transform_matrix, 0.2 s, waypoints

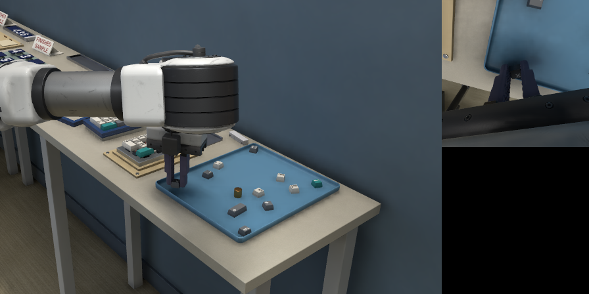R 614 82 33, 0 0 -100, 73 -69 0, 17. Base. Camera 225 -798 593, 43 78 -45, 88 -47 3
matrix: 0.685 0.728 -0.003 0.614 0.728 -0.685 0.004 0.082 0.001 -0.004 -1.000 0.033; gripper: 0.017
base: 0.000 0.000 0.000

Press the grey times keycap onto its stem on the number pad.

matrix: 0.586 0.811 -0.003 0.616 0.811 -0.586 0.003 0.090 0.001 -0.004 -1.000 0.063; gripper: 0.013
